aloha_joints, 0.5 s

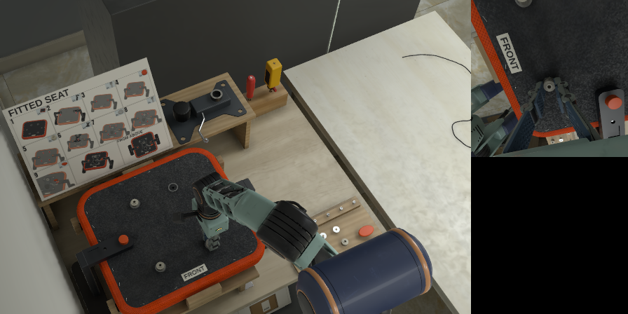R joints -61 29 -41 117 27 44 94, 410 190 258, 0 0 -100, 100 0 0, 21. Torso joints 409. Base. Camera -265 526 1865, 46 -27 -84, -47 -88 3
[-1.057, 0.502, -0.714, 2.034, 0.467, 0.773, 1.636, 0.15, 0.409, 0.000, 0.000, 0.000]

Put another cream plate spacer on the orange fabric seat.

[-1.054, 0.506, -0.709, 2.037, 0.472, 0.765, 1.631, 0.26, 0.409, 0.000, 0.000, 0.000]
